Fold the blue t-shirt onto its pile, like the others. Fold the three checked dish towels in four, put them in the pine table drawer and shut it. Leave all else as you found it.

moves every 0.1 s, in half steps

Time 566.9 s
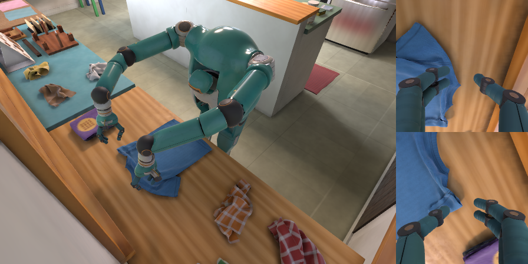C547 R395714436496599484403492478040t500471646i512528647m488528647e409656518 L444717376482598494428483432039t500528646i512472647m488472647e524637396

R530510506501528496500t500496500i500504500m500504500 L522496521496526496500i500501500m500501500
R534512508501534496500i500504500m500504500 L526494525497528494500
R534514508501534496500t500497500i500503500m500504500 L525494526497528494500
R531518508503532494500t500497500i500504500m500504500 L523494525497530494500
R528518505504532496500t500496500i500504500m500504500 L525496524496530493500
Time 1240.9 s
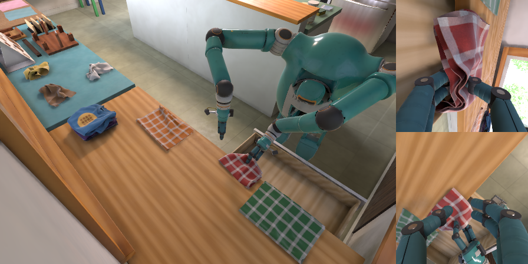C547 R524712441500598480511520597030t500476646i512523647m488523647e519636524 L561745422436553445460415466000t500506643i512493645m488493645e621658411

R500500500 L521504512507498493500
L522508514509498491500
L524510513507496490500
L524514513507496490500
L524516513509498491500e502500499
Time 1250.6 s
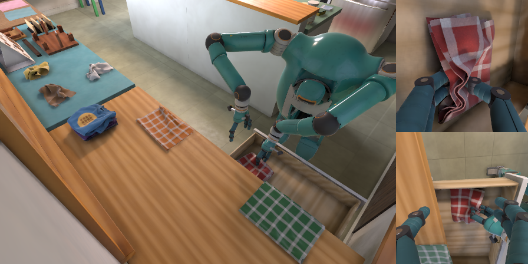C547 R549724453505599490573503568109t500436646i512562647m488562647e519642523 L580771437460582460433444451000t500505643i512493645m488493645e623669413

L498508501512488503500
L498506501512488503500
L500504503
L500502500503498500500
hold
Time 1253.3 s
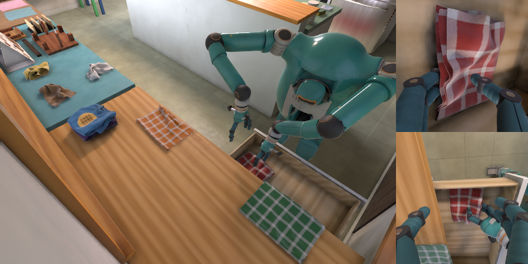C547 R549724453505599490573503568109t500436646i512562647m488562647e519642523 L580770438465588467436452440027t500523646i512478647m488478647e625668409

L513500511507500495500i500499500m500499500e498492501
L512500513507500495500e500496500
L513500511505500494500t500501500
L513500511505500494500
L509498509504500495500
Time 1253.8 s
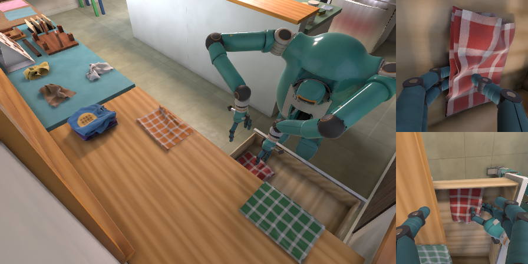C547 R549724453505599490573503568109t500436646i512562647m488562647e519642523 L583770441470591472434458437029t500524646i512477647m488477647e625667408

L507494507504500495500
L507488507504500495500
L508478504505500497500
L507470503505500497500
L506466501504500495500
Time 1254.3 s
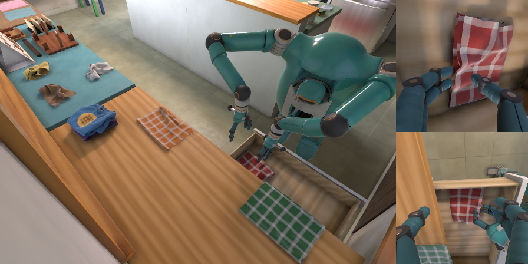C547 R549724453505599490573503568109t500436646i512562647m488562647e519641523 L585766442473593475433463436029t500524646i512477647m488477647e626663406

L504464502504500495500t500501500i500499500m500499500
L506460498505498494500e500462486
L507454493505498494500i500499500m500498500e502454482
L511450487505500494500i500499500
L514446482505500494500t500501500i500499500
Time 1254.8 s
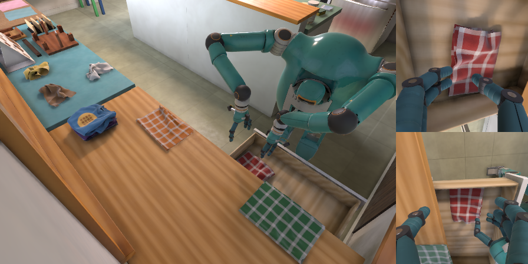C547 R549724453505599490573503568109t500436646i512562647m488562647e519642523 L588753440478595480431470434032t500525646i512476647m488476647e627653401

L516444478505500494500i500499500
L515446477505500494500
L517452473505500494500e525450473
L519454469504500495500t500501500i500499500m500499500e529450472
L522454462504500495500e536452467
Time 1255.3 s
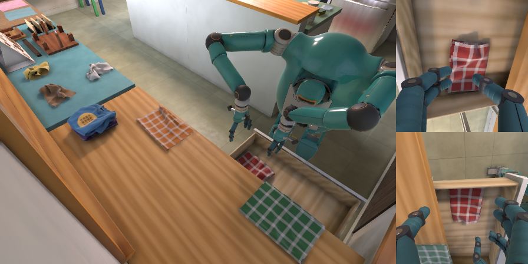C547 R549724453505599490573504568109t500436646i512562647m488562647e519641523 L593739433483597484429476433034t500526646i512475647m488475647e633639393

L524456458504500495500e542454465
L525458450504500495500e549456465
L525458443504500495500e556454465
L529460437505500494500e563456465
L530462432505500494500e567460467
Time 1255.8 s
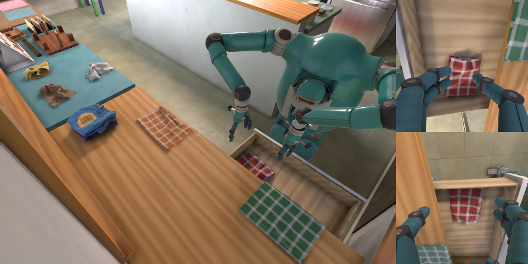C547 R549724453505599490573503568109t500436646i512562647m488562647e519641523 L600727418487599488428483432035t500527646i512475647m488474647e648627383

L532462428504500495500e571462469
L530466429504500495500e570468474
L517480456e544482486
L506492484
hold
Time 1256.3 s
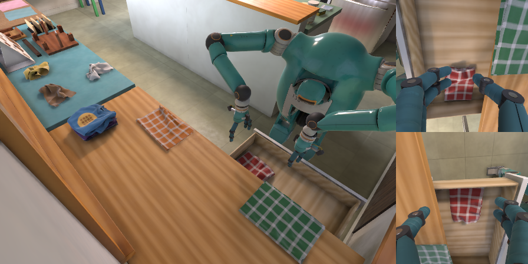C547 R549724453505599490573503568109t500436646i512562647m488562647e519641523 L606722407490599491428486432035t500527646i512475647m488474647e661621378

hold
hold
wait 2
L497500500
hold
hold
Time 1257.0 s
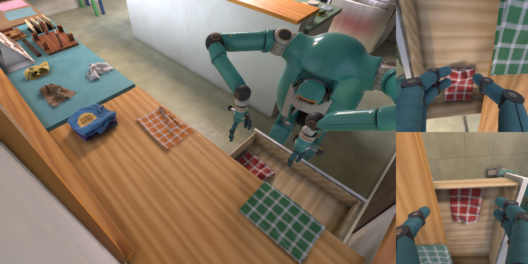C547 R549724453505599490573503568109t500436646i512562647m488562647e519641523 L605722407490599490428486432035t500527646i512475647m488474647e661621378

hold
B501502504
B502508514
B504516526
B505520531
B505518527
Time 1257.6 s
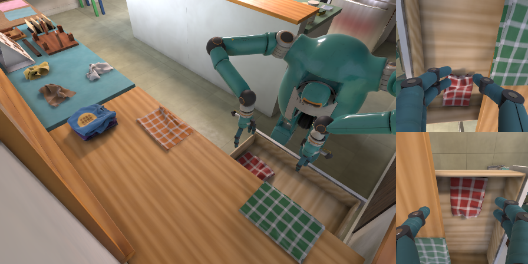C547 R555724442505599490568503573109t500436646i512562647m488562647e521641510 L614722399491599490433486428035t500527646i512475647m488474647e672621374

B502510514
R496500505500500500500
hold
hold
hold
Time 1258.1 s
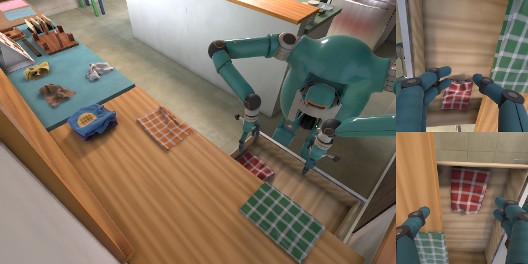C547 R558724438506599491567503574109t500436646i512562647m488562647e522641505 L618721397491599489434486426035t500527646i512475647m488474647e676621373

hold
hold
hold
L500500500
hold
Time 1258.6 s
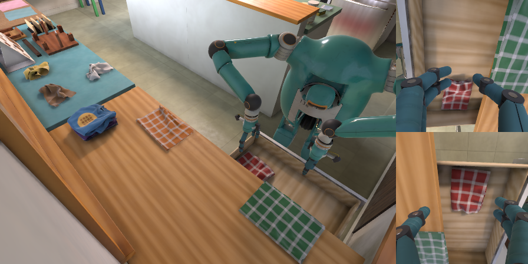C547 R558724438505599491567503575109t500436646i512562647m488562647e522641505 L618722396491599490434486426035t500527646i512475647m488474647e676621373

R501498497t500503500i500499500m500499500 L501498497t500502500i500498500m500498500
R504488472499502503500t500507500i500497500m500497500 L490490471498502501500
R508484439498504504500t500502499i500500499m500500499 L479490436498504501500
R512490421498506504500t500503500i500497500m500497500 L476496419498506501500t500503500i500497500m500497500
R512496418499506503500i500496500m500496500 L476502419500506500500t500502500i500498500m500498500
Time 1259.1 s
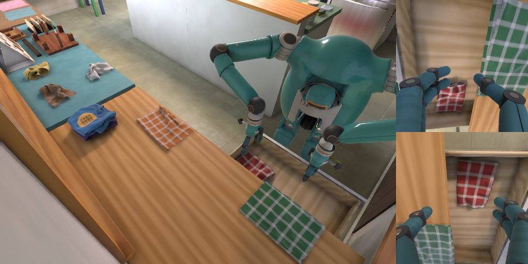C547 R559722427503599489569506573103t500440645i512561647m488560647e524642495 L615720385490599489432485428039t500529646i512472647m488472647e679621372

R512496421499506503500t500502500i500495500 L476502424500506500500t500503500i500496500m500497500
R511496424500506504500t500502500i500496500m500496500 L475502426498506501500t500501500i500498500e499512498
R512498426500506504500t500502500i500496500m500496500 L475502431498506501500t500504500i500496500m500496500e495512499
R510500427499506503500t500505500i500495500m500496500 L475502434t500502500i500499500m500498500e492518498
R508502428498504504500t500508500m500496500 L476506435500504500500t500504500i500497500m500497500e487524498
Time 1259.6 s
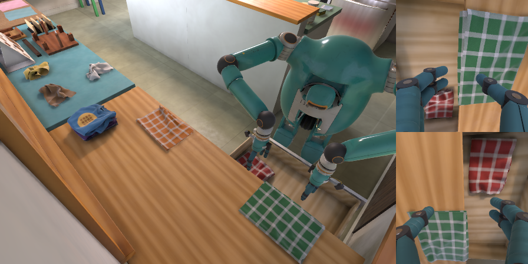C547 R562721408500599490572507569094t500443646i512555647m488555647e531645477 L609721367490599490429485431047t500532646i512468647m488469647e678626371

R508500428t500505500i500494500m500494500 L475504438500502500500t500502500i500498500
R507502429t500508500m500496500 L474504441500500500500t500503500i500496500m500497500
R508508430498500501500t500507500i500493500m500494500 L475508443502500499500i500498500
R508510430497500502500t500507500 L475508445t500503500i500497500m500497500
R506510431t500506500i500495500m500493500 L476508447
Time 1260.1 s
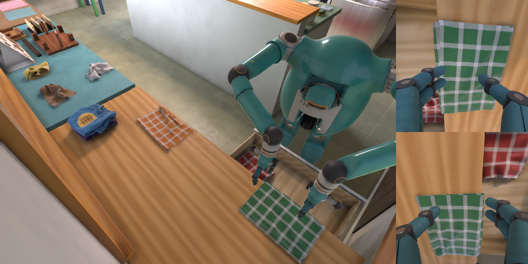C547 R564722386498599489573509568074t500455646i512546647m488547647e542648462 L602723349491599491428487432054t500536646i512465647m488465647e673634371

R505510434497500502500t500506500i500495500m500495500 L475508450499500498500t500503500i500497500m500497500
R506512436t500504500i500495500m500495500 L477510453501500497500
R504508456i500495500m500495500 L483506471
Rt500505500i500496500 L495502487
Rt500501500i500498500m500499500
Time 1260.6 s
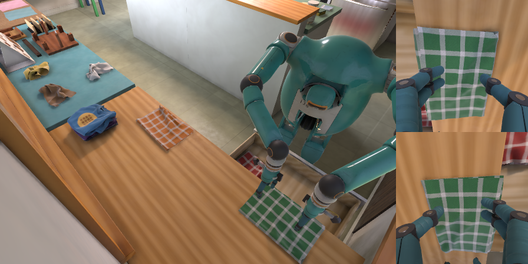C547 R565725373497599488572510568062t500461646i512540647m488540647e553652452 L597725340492599493428489432059t500539646i512463647m488463647e665641374

R499500503498500501500t500499500m500499500
Rm500499500
R499502498 L500502500
R499512498503500501500 L501510497502500499500
R497522499504500500500 L502522496502500496500
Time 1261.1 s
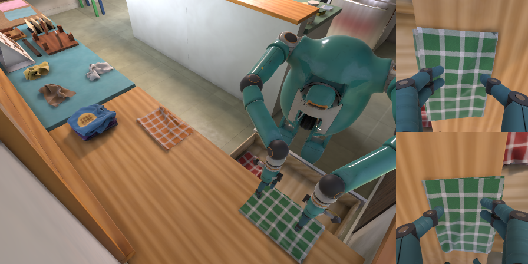C547 R565725373497599488572511568061t500461646i512538647m488539647e554652452 L597725339492599492428489432059t500539646i512462647m488462647e665641374

R496530498506500499500 L502530496504500495500
R495530496506500499500 L501530495504500495500
R495530499506500499500 L503530494504500495500
R496530500506500499500 L503530494504500495500
R497532499508500498500 L501530495502500496500
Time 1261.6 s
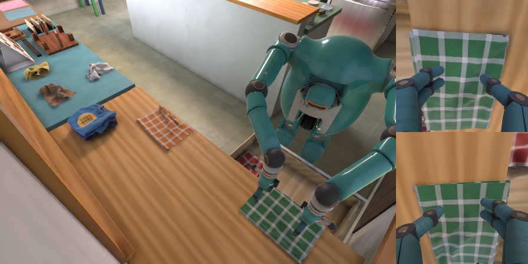C547 R564734373498600494572506569061t500461646i512538647m488539647e560657449 L598733338496600497427495431059t500539646i512462647m488462647e659650377

R496530498508502498500 L503530494502500496500
R495530496506502499500 L502530492504500495500
R494530497506500499500 L503530494504500495500
R497522499 L501520497
R500508500501500502500
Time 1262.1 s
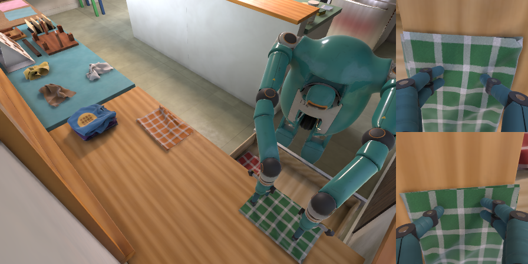C547 R563741373500600500573500569061t500461646i512538647m488539647e571663444 L599741337500600500427500431059t500539646i512462647m488462647e652659383

hold
hold
hold
L500502500
R500502500 L500504500
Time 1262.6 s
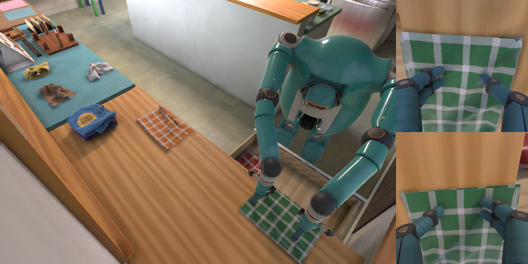C547 R563741373499600500573501568061t500461646i512538647m488539647e571663444 L599741337500600500427500431059t500539646i512462647m488462647e652659384

L500504500
R500502500 L500504500
R500502500
R500504500 L500504500
L500504500
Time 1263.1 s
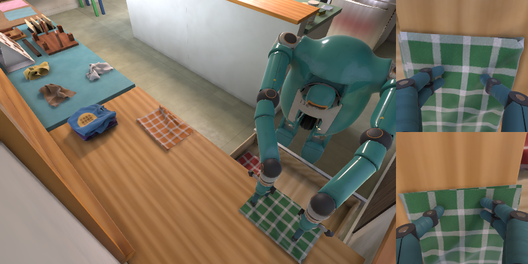C547 R563742373499600500573501568061t500461646i512538647m488539647e571663444 L599742337500600500427500431059t500539646i512462647m488462647e652660384

R500502500 L500504500
R500502500 L500504500
hold
R496502505 L496504505
R491502512 L491504512
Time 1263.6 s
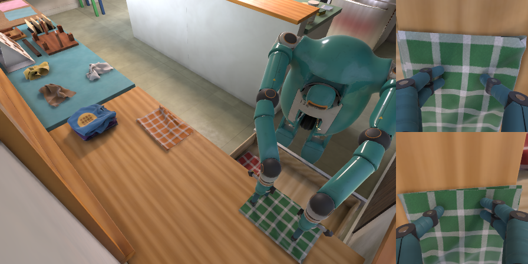C547 R562742374499600500573501568060t500461646i512538647m488538647e571663445 L598743337500600500427500431059t500539646i512462647m488463647e651661385

R487502517 L487506517
R485502518 L487506517m500499500
R484502516 L485504518
R486502515 L487504517i500499500m500498500
R487502517 L485504518
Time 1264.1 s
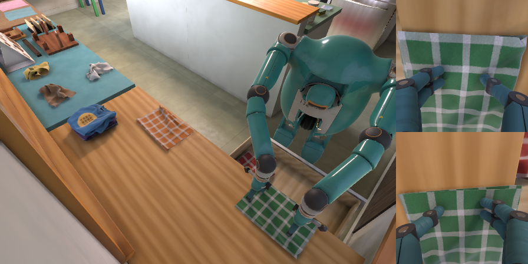C547 R559742378500600500573501568060t500461646i512538647m488538647e562662449 L595743342500600500427500431059t500539646i512462647m488462646e651660385

R487502517 L487502517
R486502515 L485502518i500499500
R486502515 L487502517
R485502518 L485502518m500499500
R487502517 L487502517
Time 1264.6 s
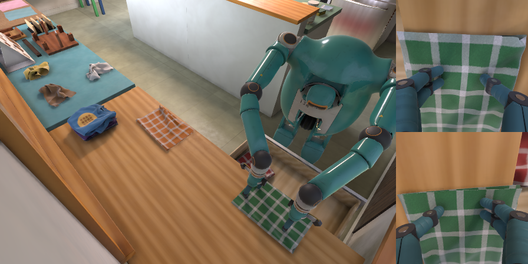C547 R555742383500600500573500568060t500461646i512538647m488538647e555662453 L592743346500600500427500431060t500539646i512462646m488462646e650658385

R486500515m500499499 L487502517
R486500515 L487502517
R487502517 L487502517
R487502517m500501501 L487504517
R487502517m500501501 L487504517
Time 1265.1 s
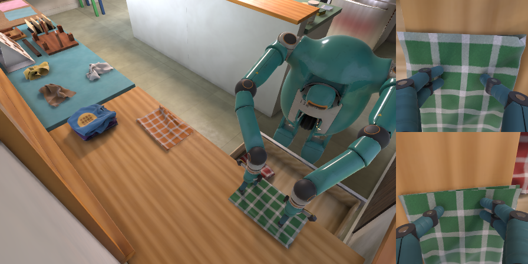C547 R552742387499600500573501568060t500461646i512538647m488538646e549661458 L589743351500600500427500431060t500539646i512461646m488462646e649658386

R487502517 L485502518
R487502517 L487504517
R487502517 L487504517
R487502517 L488504519i500501501m500500501
R487502517 L486504520
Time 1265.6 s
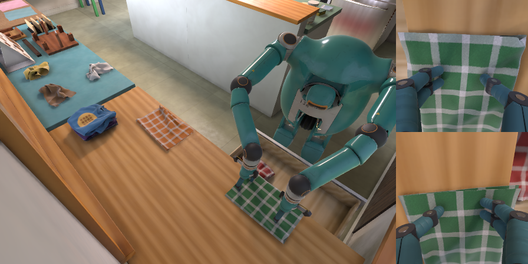C547 R549742392500600500573500568060t500461646i512538647m488538647e545660462 L586743355500600500427500431060t500539646i512462647m488462646e647657387

R487502517 L485504518
R486502515 L487504517
R486502515 L487504517
R487502517 L487504517i500500499
R487502517 L486504520
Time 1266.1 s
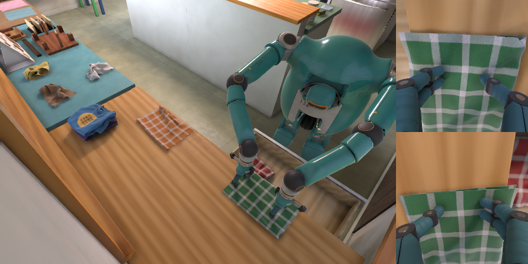C547 R546742396500600500573500568060t500461646i512538647m488538647e541659466 L582743360500600500427500431059t500539646i512463647m488462647e645657389

R487502517 L486504520i500499500
R487502517 L487504517
R487502517 L487502517m500499500
R486502515 L487504517
R486502515 L487504517
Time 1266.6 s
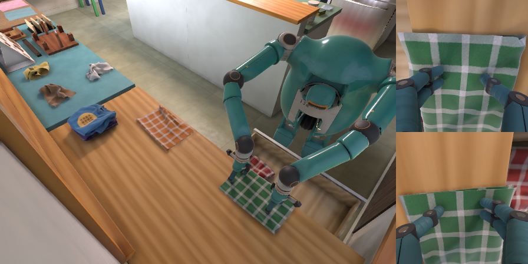C547 R542742401500600500573500568060t500461646i512538647m488538647e537659470 L579743364500600500427500431060t500539646i512462647m488462647e643657391

R487502517 L488502519
R485502518m500500499 L488504519
R487502517 L487504517i500501500
R487502517 L487502517
R487502517m500500501 L485502518
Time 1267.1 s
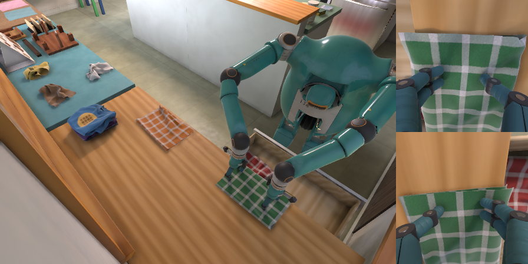C547 R539742406500600500573500568060t500461646i512538647m488538646e534658475 L576743369500600500427500431060t500539646i512462647m488462647e641657393

R487502517m500500501 L485504518
R487502517 L487502517
R486502515 L487502517
R486502515 L487504517
R487502517 L487504517
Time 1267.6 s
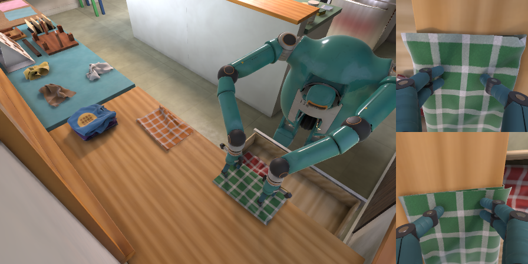C547 R536742410500600500573500568060t500461646i512538647m488538647e532657479 L572743373500600500427500431060t500539646i512462647m488462647e638658396

R487502517 L487504517
R487502517 L487504517
R490502511 L493504511
hold
Rm500501500
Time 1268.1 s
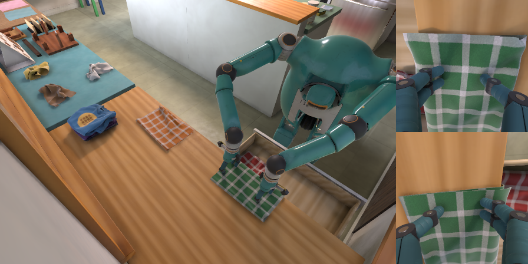C547 R533742413500600500573500568060t500461646i512538647m488538647e530657482 L570743376500600500427500431060t500539646i512462647m488462647e636658398

Li500499500
hold
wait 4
R501502502
R503504505
R506502506 L501504502
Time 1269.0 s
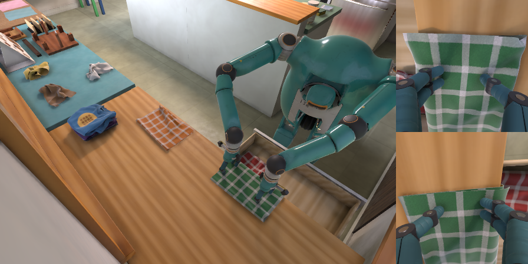C547 R534742413500600500573500568060t500461646i512538646m488538647e530657482 L570743376500600500427500431060t500539646i512462646m488462647e636658398

R507502508
R507504508m500500499 L501504502
R507502508i500501501 L502504503
R507502508
R507504508i500502501 L503504501
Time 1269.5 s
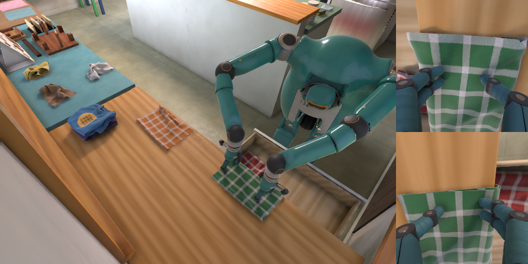C547 R535742415500600500573500568060t500461646i512536647m488538646e529656484 L571743377500600500427500431059t500539646i512462646m488462646e637658398

R506504506m500500501
R504502502i500504501
hold
Ri500504500
Ri500504500 Li500499501m500498501
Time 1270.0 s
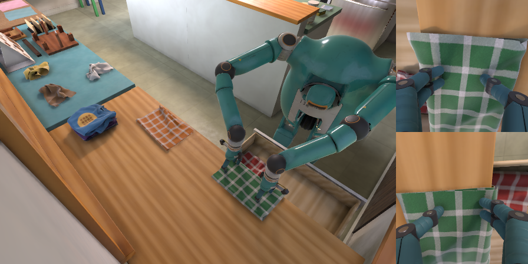C547 R536742416500600500573500568060t500461646i512537647m488538647e529656484 L571743377500600500427500431059t500539646i512462646m488463646e637658397

Ri500504500
Ri500504500
Li500498500
Lm500498500
hold
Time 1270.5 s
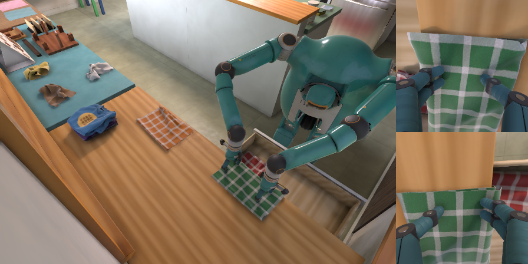C547 R536742416500600500573500568060t500461646i512538647m488538647e529656484 L571743377500600500427500431059t500539646i512462647m488462647e637658397

Lm500497500
hold
hold
Lm500498500
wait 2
R500480500500498500500t500501500i500501501 L504482502499502503500
R500458500500496500500m500499500 L506460503496504505500m500499500
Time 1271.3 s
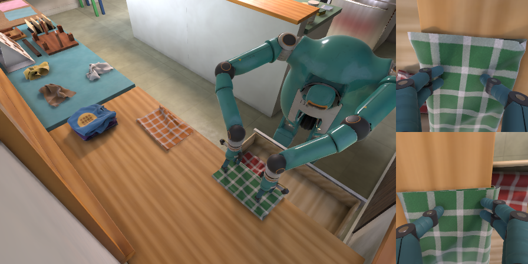C547 R536741416500600500573500569061t500461646i512540647m488538647e529656484 L571742377500600500427500432061t500539646i512461647m488461647e638656395

R498450497498494501500t500506499i500495499m500495499 L506450503494504506500i500500501m500501500
R499464498500494500500t500511498i500490498m500492499 L507462508496506505500i500501500
R497478499500492500500t500502500i500498500m500498500 L508476509493514504500
R495486496498488501500t500497501m500502501 L506482510490524503500m500501500
R495490496498486501500i500503501 L508486514489528502500
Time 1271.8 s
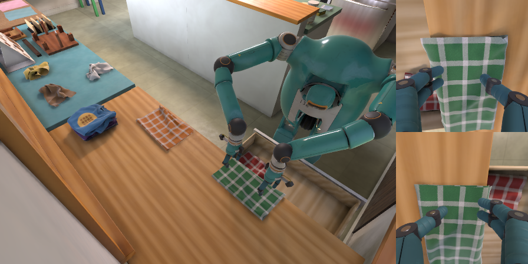C547 R536732415499600499567501574052t500466645i512535647m488534646e527651486 L573732379494600493420491441060t500539646i512462647m488461647e644644388

R495492496500484500500m500502500 L507488517488530503500
R494492497500486500500t500499500 L509490520488530503500
R494494497499486503500i500499500 L509492523489530502500
R494494497499486503500 L507492524490530503500
R492496495500486500500t500501500m500499500 L508492525489528504500
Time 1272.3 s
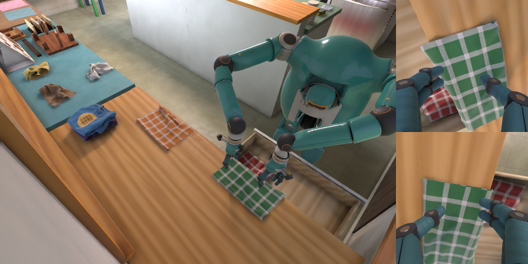C547 R534730414498600499556502583055t500463646i512536647m488536647e527649486 L574729384488598484407483467060t500539646i512462647m488461647e647637386

R490496494500486500500 L509492527488528503500
R490496494499486503500 L507494531488530503500t500501500i500499500
R492496495499486503500i500499500m500499500 L507496531488530503500
R492498495498486501500t500501500 L507496528489528502500
R491498493498486501500m500499500 L506496529490528503500
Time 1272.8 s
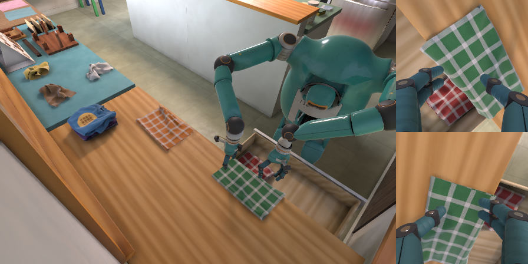C547 R531729413497600498545503589054t500464646i512535647m488535647e528649485 L576727392480595477402478496061t500540646i512461647m488461647e647630386

R490498494499486503500 L505498527489530504500
R491498496499484503500i500499500m500499500 L505498527488530503500
R491498496498484501500t500501500 L505498525488530503500
R491500496498486501500i500498500m500499500 L503500524488530503500e495484508
R494500497501488502500 L502502522488528503500m500499500e493486509
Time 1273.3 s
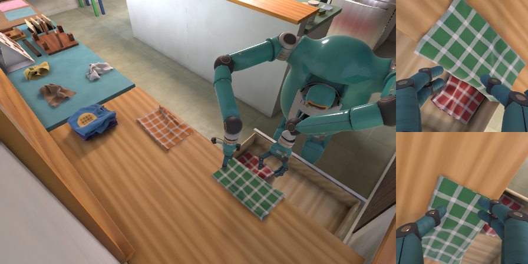C547 R529728411496600496532505595052t500465646i512534647m488534647e528649485 L577726399469591474406476526061t500540646i512461647m488461647e647626387

R494500497501488502500t500501500m500499500 L501500521487528501500
R494500497500486500500 L501500518485526497500
R494500497500486500500t500501500m500499500 L500504519481526495500
R494502497500488500500i500499500 L499504517481526495500t500501500i500499500
R495500496500488500500t500501500m500498500 L499504517482526497500
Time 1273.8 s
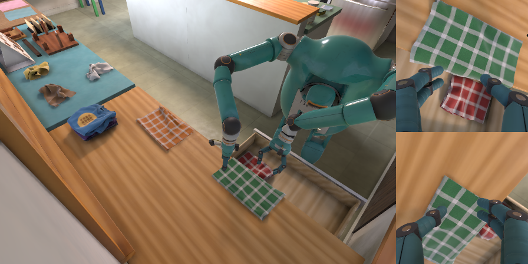C547 R527728411496600496520505598050t500466646i512533647m488533647e528649484 L577726404464588468416484552062t500540646i512461647m488461647e643624391

R495500496501488502500m500499500 L499504517482526497500
R494500497501488502500t500502500i500499500m500498500 L500504519482526497500
R494500497500488500500m500499500 L499504517482526497500e480492526
R495500499500488500500i500498500m500499500 L499506517481526495500
R495500499500488500500t500502500 L497506515481526495500
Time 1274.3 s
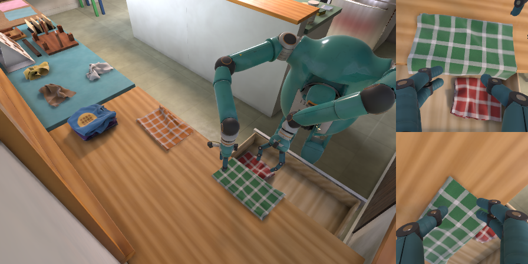C547 R525728410496600496508504600047t500468646i512532647m488531647e528649483 L576727408458583463431498573062t500540646i512461647m488461647e638623397

R494502497501488502500t500501500m500499500 L497508515484526496500
R494500497501486502500t500502500 L497506515482526497500t500501500i500499500m500499500
R494500497500486500500t500500499m500499500 L497506515482526497500
R495500499500488500500t500501500i500499500m500499500 L497508518482526497500
R495500499500488500500m500499500 L496508516482526497500
